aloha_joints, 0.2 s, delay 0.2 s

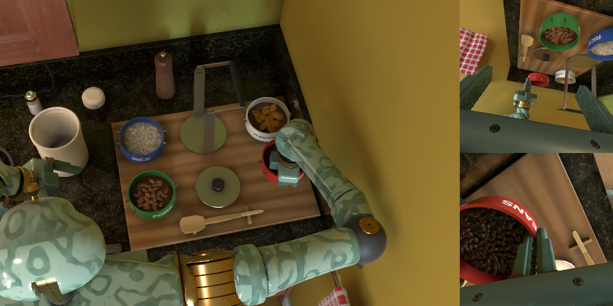R joints 25 80 -38 101 105 -92 -29, 359 -491 103, 0 0 -100, -96 28 0, 4. L joints 63 40 -67 131 97 -72 17, 326 -1 256, 3 -71 -70, 100 4 1, 110. Torso joints 471. Base. Camera -253 -162 1489, 45 -13 -88, -18 -98 5
[1.097, 0.697, -1.163, 2.291, 1.699, -1.264, 0.289, 1.00, 0.434, 1.392, -0.670, 1.756, 1.827, -1.603, -0.505, 0.03, 0.471, 0.000, 0.000, 0.000]

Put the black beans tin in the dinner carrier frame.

[1.096, 0.698, -1.163, 2.293, 1.698, -1.263, 0.289, 1.00, 0.604, 1.353, -0.667, 1.793, 1.954, -1.844, -0.048, 0.00, 0.471, 0.000, 0.000, 0.000]
